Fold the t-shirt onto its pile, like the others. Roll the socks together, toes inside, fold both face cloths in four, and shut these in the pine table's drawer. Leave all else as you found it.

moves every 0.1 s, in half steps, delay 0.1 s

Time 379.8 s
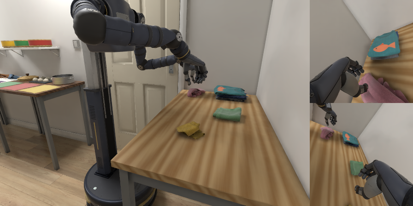C519 R540539442510599505588489546028t515526624i521569625m504568625r487569621l473571609e452485378 L576564566520598506406521474033t515477624i521429625m504429625r487428622l472426609e471534594

hold
hold
hold
hold
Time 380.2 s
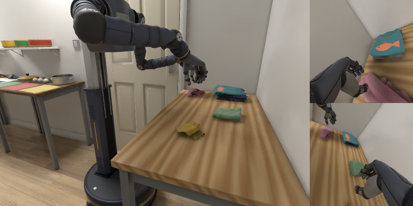C519 R540539442509599505588489546028t515526624i521569625m504568625r487569621l473571609e452485378 L576564568520598506406521473033t515477624i521429625m504429625r487428622l472426609e471535594

hold
L502498498
hold
hold
hold
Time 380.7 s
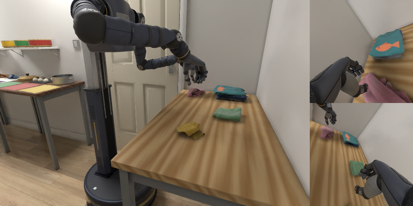C519 R540539442509599505588489546028t515526624i521569625m504568625r487569621l473571609e452485378 L576564567520598506406521473033t515477624i521429625m504429625r487428622l472426609e472535594

L492510490500504502500
L486522480498508506500
L484526478498510508500
L486524478498510506500
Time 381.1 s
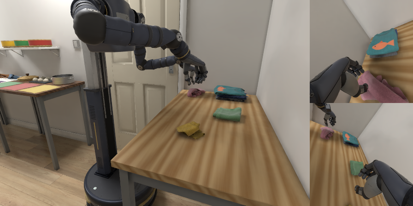C519 R540539442510599505588489546028t515526624i521569625m504568625r487569621l473571609e452485378 L574567564517598505405518476033t515477624i521429625m504429625r487428622l472426609e471535593

L486524476498510506500
L484524476498508508500
L484524476498508508500
L486524478498510506500
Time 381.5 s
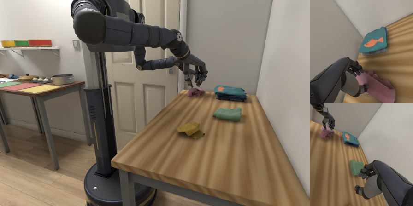C519 R540539442509599505588489546028t515526624i521569625m504568625r487569621l473571609e452485378 L570572559512599503402512483033t515477624i521429625m504429625r487428622l472426609e470535593

L490524486498508504500
L496524496500504504500
L498524500500502504500e504498506
L500522498500502502500
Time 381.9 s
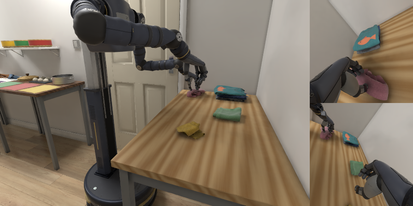C519 R540539442510599505588489546028t515526624i521569625m504568625r487569621l473571609e452485378 L569577557509600501401509487033t514477624i521429625m504429625r487428622l472426609e470535593

L500522500500504502500t501501500
L500520498498504504500m500499500
L500514500
L500506500500500500500t501502501
